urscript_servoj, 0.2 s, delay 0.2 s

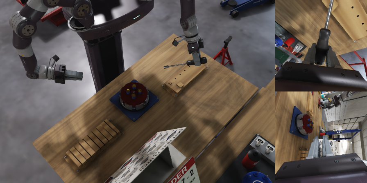R joints 86 46 63 68 -141 -81 92, 209 -312 1068, 57 80 -19, 11 16 98, 12. L joints 6 20 52 95 -2 -14 40, 472 226 1064, 46 4 -89, -62 73 -29, 32. Torso joints 930. Base. Camera 1092 -546 2173, -48 31 -82, 57 82 -2
servoj([1.4995, 0.7965, 1.1069, 1.1836, -2.4588, -1.4200, 1.6059]) # right
rq_move(222) # right
servoj([0.0984, 0.3498, 0.9053, 1.6604, -0.0318, -0.2526, 0.6952]) # left
rq_move(168) # left
set_torso([0.930])
set_base([0.000, 0.000, 0.0000])

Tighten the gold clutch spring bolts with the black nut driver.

servoj([0.2727, 0.6956, 0.7174, 1.3454, 0.0163, 0.1545, 0.8727]) # left
rq_move(193) # left
set_base([0.000, 0.000, 0.0003])
